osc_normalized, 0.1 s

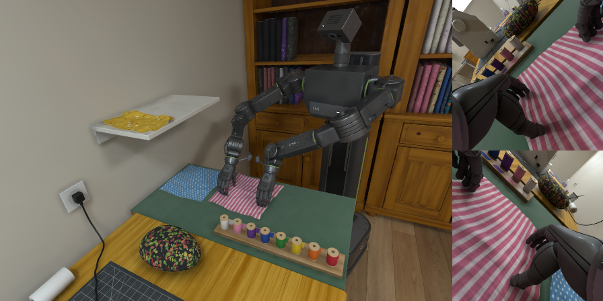R 606 -194 13, 1 1 -100, 95 30 1, 64, tips 12 1 104, 18 77 105, 3 78 105, -10 78 102, -24 79 90. L 562 -35 14, 0 0 -100, -96 -27 0, 64, tips 13 -1 104, 18 -77 105, 3 -77 105, -11 -77 102, -23 -79 90. Base. Camera 1197 505 673, -58 -68 -45, -73 68 -9

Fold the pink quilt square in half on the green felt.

[0.001, 0.000, 0.007, 0.000, 0.000, 0.000, -0.59, 0.000, 0.000, 0.000, 0.000, 0.000, 0.000, 0.000, 0.000, 0.000, 0.000, 0.000, 0.000, 0.000, 0.000, 0.000, 0.000, 0.000, 0.005, 0.000, 0.000, 0.000, -0.57, 0.000, 0.000, 0.000, 0.000, 0.000, 0.000, 0.000, 0.000, 0.000, 0.000, 0.000, 0.000, 0.000, 0.000, 0.000, 0.000, 0.000, 0.000]
